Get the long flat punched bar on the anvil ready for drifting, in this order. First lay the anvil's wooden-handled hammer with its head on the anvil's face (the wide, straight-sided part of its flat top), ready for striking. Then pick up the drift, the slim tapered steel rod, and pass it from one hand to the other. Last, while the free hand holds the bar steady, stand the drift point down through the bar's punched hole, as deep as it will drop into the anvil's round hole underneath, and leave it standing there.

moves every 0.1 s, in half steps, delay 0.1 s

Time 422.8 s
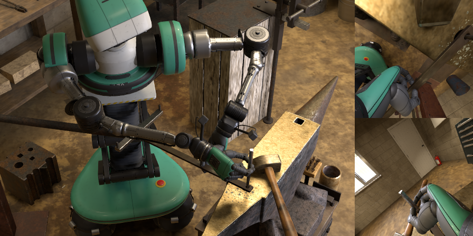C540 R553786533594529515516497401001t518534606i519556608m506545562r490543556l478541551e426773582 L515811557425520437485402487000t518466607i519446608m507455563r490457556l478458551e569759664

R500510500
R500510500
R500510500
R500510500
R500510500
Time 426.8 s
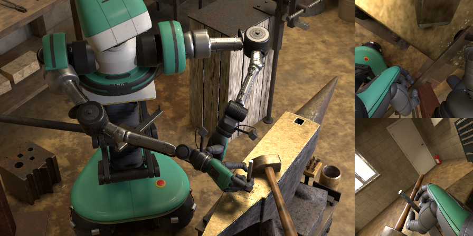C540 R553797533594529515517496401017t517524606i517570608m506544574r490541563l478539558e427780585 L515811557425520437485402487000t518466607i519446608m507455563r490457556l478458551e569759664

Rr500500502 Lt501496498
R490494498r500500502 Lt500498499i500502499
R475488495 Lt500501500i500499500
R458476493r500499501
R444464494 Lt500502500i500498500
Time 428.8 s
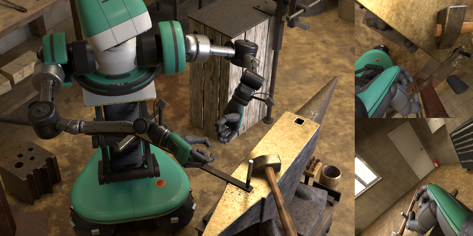C540 R523767530594529515517496401017t517524606i517570608m506544574r490540566l478539559e393768570 L529793577425520437485402487018t517476607i517430608m507456574r490460566l478460559e561785685

hold
hold
hold
hold
hold
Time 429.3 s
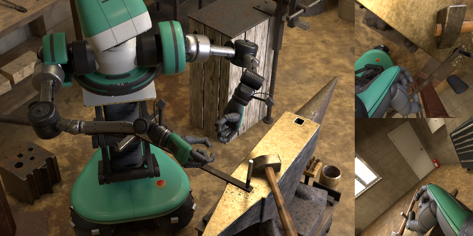C540 R523767530594529515517496401017t517524606i517570608m506544574r490540566l478539559e393768570 L529793577425520437485402487018t517476607i517430608m507456574r490460566l479461560e561784685

hold
hold
hold
R498498501
hold
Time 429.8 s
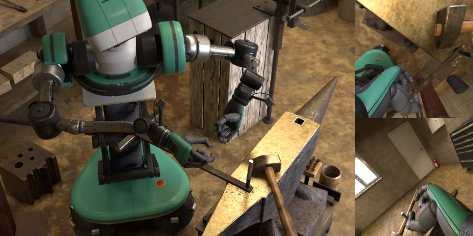C540 R523767530594529515517496401017t517524606i517570608m506544574r490540566l478539559e393768570 L529793577425520437485402487018t517476607i517430608m507456574r490460566l479461560e561784685

hold
hold
hold
hold
hold
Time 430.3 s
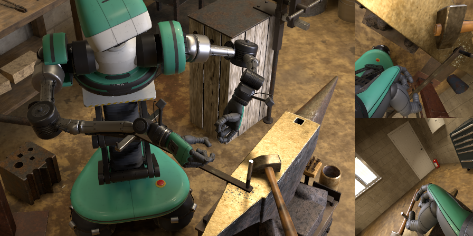C540 R523767530594529515517496401017t517524606i517570608m506544574r490540566l478539559e393768570 L529793576425520437485402487018t517476607i517430608m507456574r490460566l479461560e561784685

done
